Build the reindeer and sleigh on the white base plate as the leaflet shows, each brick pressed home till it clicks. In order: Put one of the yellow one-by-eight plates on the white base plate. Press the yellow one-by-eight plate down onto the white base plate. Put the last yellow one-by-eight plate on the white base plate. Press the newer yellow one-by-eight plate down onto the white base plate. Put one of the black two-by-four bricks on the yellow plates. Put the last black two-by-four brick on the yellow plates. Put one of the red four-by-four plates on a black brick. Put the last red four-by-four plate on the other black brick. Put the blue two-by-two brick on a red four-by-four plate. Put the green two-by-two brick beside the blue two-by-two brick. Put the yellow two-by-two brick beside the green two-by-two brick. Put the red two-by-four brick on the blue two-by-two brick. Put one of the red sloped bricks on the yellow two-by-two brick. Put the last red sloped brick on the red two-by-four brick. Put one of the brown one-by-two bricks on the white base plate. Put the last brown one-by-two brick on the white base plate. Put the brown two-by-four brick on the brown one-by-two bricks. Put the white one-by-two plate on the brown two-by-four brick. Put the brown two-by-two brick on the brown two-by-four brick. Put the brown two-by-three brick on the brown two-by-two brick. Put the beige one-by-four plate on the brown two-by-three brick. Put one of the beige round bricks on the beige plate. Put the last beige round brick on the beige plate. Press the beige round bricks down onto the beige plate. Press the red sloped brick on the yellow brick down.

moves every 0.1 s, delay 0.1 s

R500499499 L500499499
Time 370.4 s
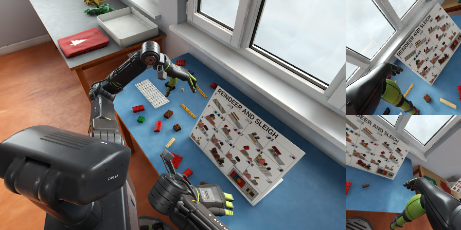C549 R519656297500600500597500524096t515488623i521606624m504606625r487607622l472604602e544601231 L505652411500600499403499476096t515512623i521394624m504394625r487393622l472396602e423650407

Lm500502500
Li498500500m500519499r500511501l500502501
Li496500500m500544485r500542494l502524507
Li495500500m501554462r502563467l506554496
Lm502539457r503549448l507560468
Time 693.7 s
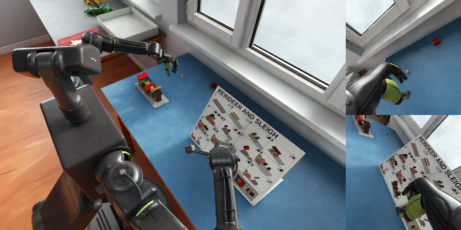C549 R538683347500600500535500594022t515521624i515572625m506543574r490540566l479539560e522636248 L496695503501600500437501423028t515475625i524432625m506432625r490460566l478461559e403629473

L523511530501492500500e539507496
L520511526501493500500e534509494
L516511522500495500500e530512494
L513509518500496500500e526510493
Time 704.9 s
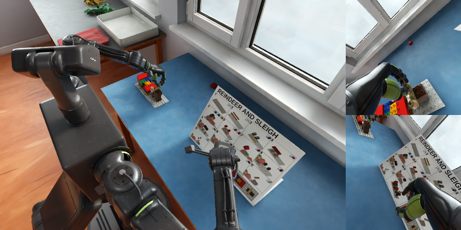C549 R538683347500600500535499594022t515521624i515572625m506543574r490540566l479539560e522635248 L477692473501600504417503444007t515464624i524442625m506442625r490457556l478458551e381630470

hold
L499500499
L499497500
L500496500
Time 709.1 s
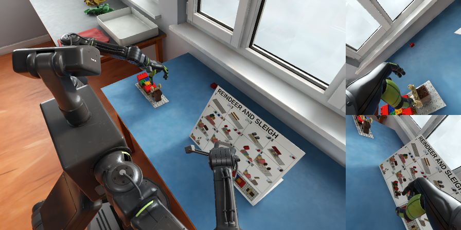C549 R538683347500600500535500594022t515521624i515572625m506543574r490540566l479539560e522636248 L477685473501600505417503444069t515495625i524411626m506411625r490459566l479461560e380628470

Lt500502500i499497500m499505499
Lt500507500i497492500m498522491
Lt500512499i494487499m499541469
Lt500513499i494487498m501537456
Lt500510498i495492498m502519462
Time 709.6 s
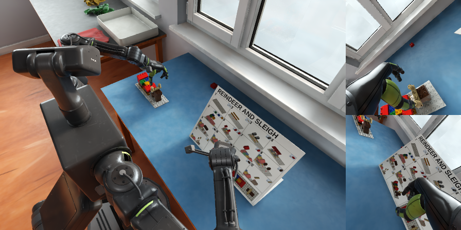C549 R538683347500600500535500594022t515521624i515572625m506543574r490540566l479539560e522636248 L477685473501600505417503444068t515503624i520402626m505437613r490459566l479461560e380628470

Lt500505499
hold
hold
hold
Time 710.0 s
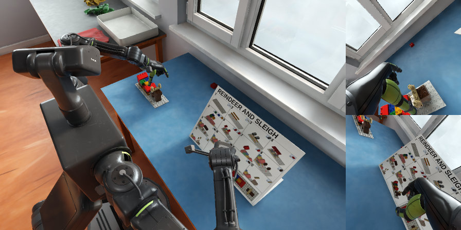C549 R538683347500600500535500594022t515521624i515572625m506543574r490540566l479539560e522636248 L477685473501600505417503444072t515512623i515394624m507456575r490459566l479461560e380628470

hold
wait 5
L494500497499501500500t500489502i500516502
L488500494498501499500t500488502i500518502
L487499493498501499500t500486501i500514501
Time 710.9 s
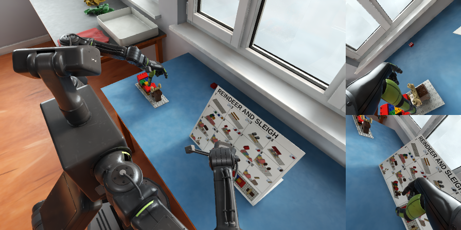C549 R538683347500600500535500594022t515521624i515572625m506543574r490540566l479539560e522636248 L475685472501600503417502445061t515506624i515404626m507456575r490459566l479461560e379628469

L489499494498501499500t500490500i500511500
L494500497t500491500i500511500
L498500499t500490500i500510500
Lt500490500i500510500
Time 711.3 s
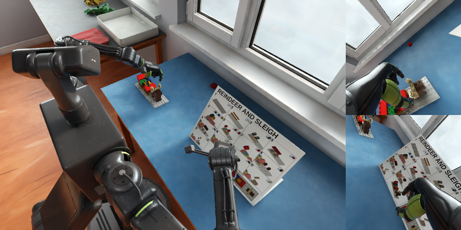C549 R538683347500600500535500594022t515521624i515572625m506543574r490540566l479539560e522636248 L472685470502600501416503446039t515493625i515420626m507456575r490459566l479461560e374630467

Lt500491500i500506500
Lt500492500i500504500
Lt500500499i500504499m500500499
Lt500495499i500509498m500500498r500500499l500500499
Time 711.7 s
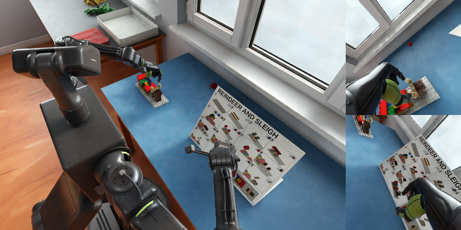C549 R538683347500600500535500594022t515521624i515572625m506543574r490540566l479539560e522636248 L472685470502600501416502446024t515482625i515428626m507456575r490459566l479461560e374630467

Lt500497499i500502499m499500500r500501500l500501500
L500501499t501490499i501506499m500500499r500500499l500500499
L501502499t500499500i500498501m500500501r500500501l500500501
Lt500495499i500503499m500500499r500500499l500500499
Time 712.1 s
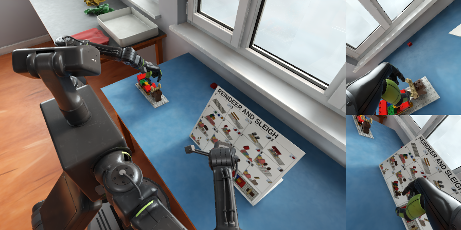C549 R538683347500600500535500594022t515521624i515572625m506543574r490540566l479539560e522636248 L472686470502600501416502446015t516476624i516435624m506456573r490460565l479461559e374630467

L500500500t499502501i499494501m500500501r500500501l500500501
L499501499
L499502499
L500504500t500501500
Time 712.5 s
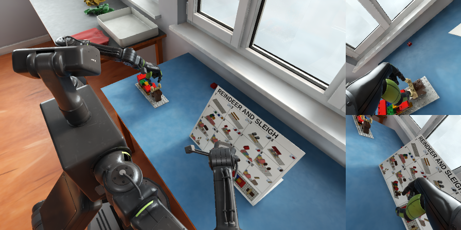C549 R538683347500600500535500594022t515521624i515572625m506543574r490540566l479539560e522636248 L472687470502600501416502446019t515477625i515429625m506456574r490460566l479461560e374630468

L500505500
L500505500
L500505499
L500505499
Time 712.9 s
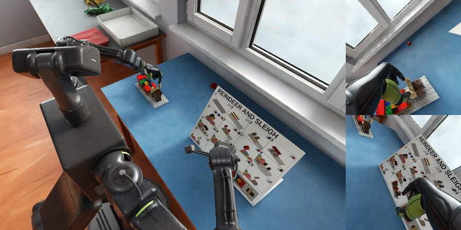C549 R538683347500600500535500594022t515521624i515572625m506543574r490540566l479539560e522636248 L472689470502600501416503446021t515478624i515429625m506456574r490460566l479461560e375631468

L499506499
L499506500
hold
Lt501499500
hold
Li500505500
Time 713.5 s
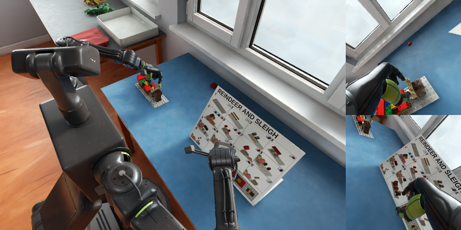C549 R538683347500600500535499594022t515521624i515572625m506543574r490540566l479539560e522636248 L472689470503600502416503446021t515478624i515429625m506456574r490460566l479461560e375631468

L499502500t501500500
L499499500i501500500
Lt501499500i501499500
L499498499t500499500i500497500
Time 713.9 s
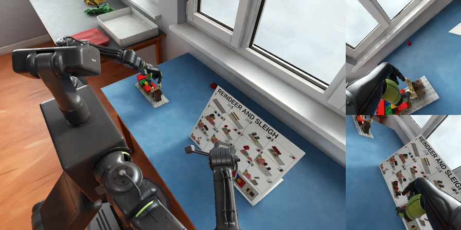C549 R538683347500600500535500594022t515521624i515572625m506543574r490540566l479539560e522636248 L472688470502600501416503446020t515478624i515430625m506456574r490460566l479461560e375631468

L499493499
L499487501
L496485506i499500500
L490488512t500495500i500505500
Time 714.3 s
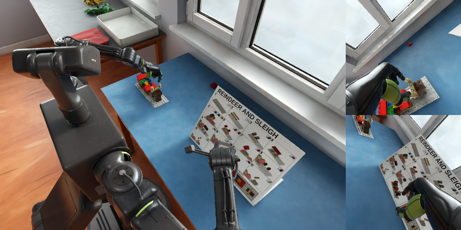C549 R538683347500600500535500594022t515521624i515572625m506543574r490540566l479539560e522636248 L472685470502600501416502446021t515478624i515428625m506456574r490460566l479461560e374630467

L485501518
L482514523501500499500t500495500i500506500
L482520523t500496500i500505500
L484520520t500497499i500505499l500500499
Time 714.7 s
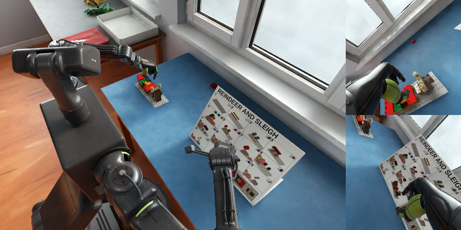C549 R538683347500600500535499594022t515521624i515572625m506543574r490540566l479539560e522636248 L465687478503600502416503446012t515472624i515434626m506456574r490460566l479461560e367633465

L487518516t501487497i502513496m500500497r500500498l500500498
L490516512t500498499i501504499m499500500r500500499l501500500
L494514507t500493498i501507498m500500498r500500498l501500499
L496512504t499506502i499494502m500500502r500500501l500500501
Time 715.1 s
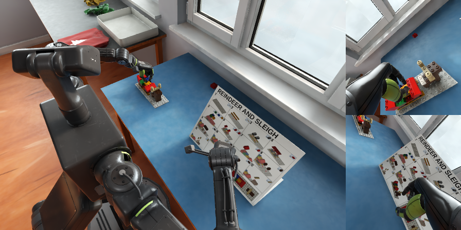C549 R538683347500600500535500594022t515521624i515572625m506543574r490540566l479539560e522636248 L460695485503600502416503446001t516465623i516443624m506456573r490460565l479461559e363635462

L498507501t500499500i499500500m501500500r499500500l500500499
Lt500505502i499494502m500500502r500500501l500500501
Lt500503501
Lr500500501
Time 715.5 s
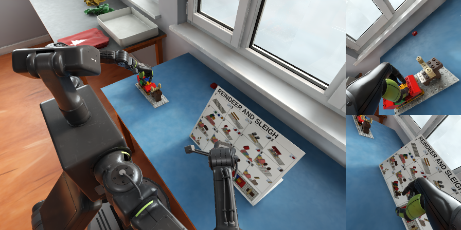C549 R538683347500600500535500594022t515521624i515572625m506543574r490540566l479539560e522636248 L459698486503600502416503446005t515467624i516439625m507456574r490460565l479461559e362635462

hold
hold
L501499500
L502499500
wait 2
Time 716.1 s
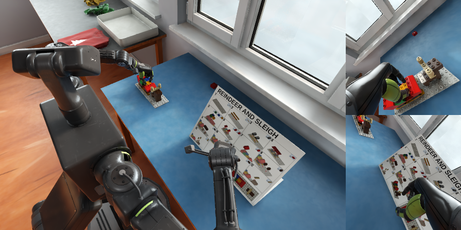C549 R538683347500600500535500594022t515521624i515572625m506543574r490540566l479539560e522636248 L459698486503600502416503446007t515469624i516438625m506456575r490460566l479461560e363635462

hold
L500502499
L500506498
L500507498
L500506499
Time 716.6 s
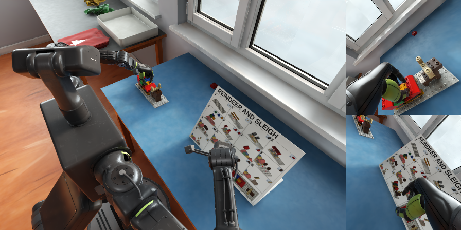C549 R538683347500600500535500594022t515521624i515572625m506543574r490540566l479539560e522636248 L459700485503600502416503446007t515469624i516438625m506456575r490460566l479461560e363635462

L500505500
L500504500
L500506500
L500509500
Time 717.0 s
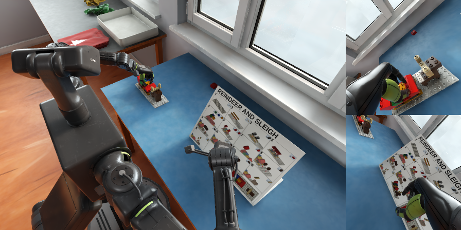C549 R538683347501600500535499594022t515521624i515572625m506543574r490540566l479539560e522636248 L460701485503600502416504446008t515470624i516438625m506456575r490460566l479461560e364635463

L499511500
L499513501
hold
hold
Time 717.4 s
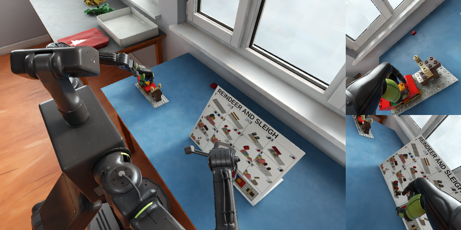C549 R537683347501600501535499594022t515521624i515572625m506543574r490540566l479539560e522636248 L460701485503600502416504446008t514470624i516438625m506456575r490460566l479461560e364635463

L498510502t501496500i500505500
L498507502
L499503502i500505500
L499500502t501501501i500496500
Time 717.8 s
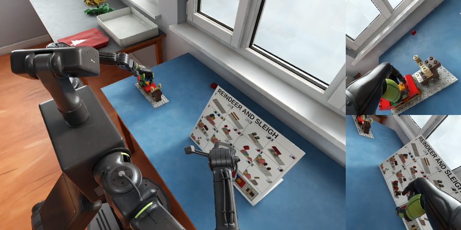C549 R538683347500600501535499594022t515521624i515572625m506543574r490540566l479539560e522636248 L460701485502600502416503446005t514469624i516441626m506456575r490460566l479461560e364635463

Lt501501500
L500500500t500502500
hold
L500499500
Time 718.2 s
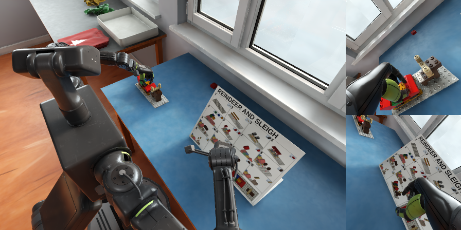C549 R538683347500600500535500594022t515521624i515572625m506543574r490540566l479539560e522636248 L460701485503600502416503446007t515469624i516438626m506456575r490460566l479461560e364635463

L500493500
L499485500
L493478500
L486473500t500505500i499494500
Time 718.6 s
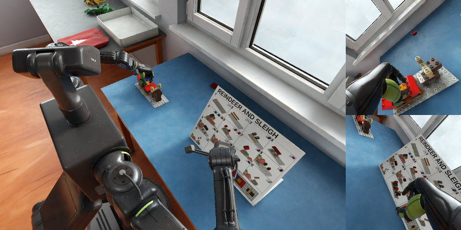C549 R538683347500600500535500594022t515521624i515572625m506543574r490540566l479539560e522636248 L459698485503600502416503446008t515470624i516437626m506456575r490460566l479461560e363635462

L476472499t500517500i499482500
L468474499t500520500i499480500
L465478499e469513474
L466482499500500500500e475516475
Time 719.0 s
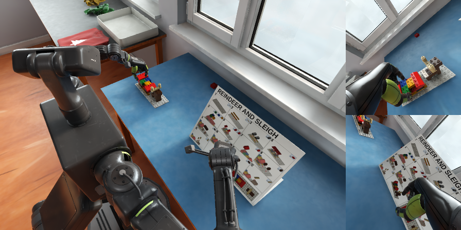C549 R538683347500600500535500594022t515521624i515572625m506543574r490540566l479539560e522636248 L450687485503600502416504446030t515484625i515422626m506456575r490460566l479461560e353637455

L471485500t500502500e479511478
L475488500e485509482
L481490500e490507487
L487492500
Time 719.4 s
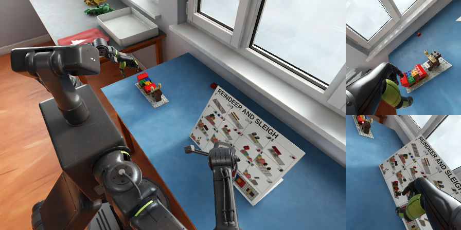C549 R538683347500600500535499594022t515521624i515572625m506543574r490540566l479539560e522635248 L436680485503600502416504446040t515491625i515416626m506456575r490460566l479461560e343643445

L493497499
L498498500
hold
hold
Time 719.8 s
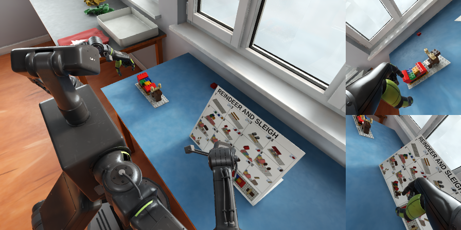C549 R538683347501600500535499594022t515521624i515572625m506543574r490540566l479539560e522635248 L432678485503600502416504446040t515491625i515416626m506456575r490460566l479461560e341644442

hold
hold
hold
hold
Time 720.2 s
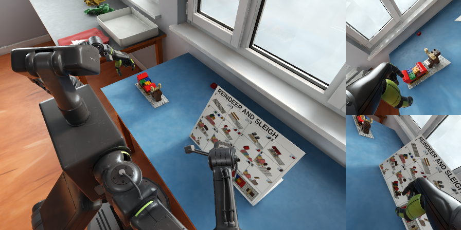C549 R538683347501600500535499594022t515521624i515572625m506543574r490540566l479539560e522635248 L432678485503600502416504446040t515491625i515416626m506456575r490460566l479461560e341644442

hold
hold
hold
hold
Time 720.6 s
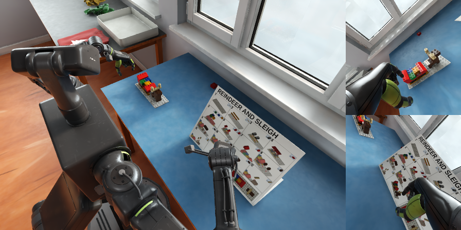C549 R538683347501600500535499594022t515521624i515572625m506543574r490540566l479539560e522635248 L432678485503600502416504446040t515491625i515416626m506456575r490460566l479461560e341644442

done
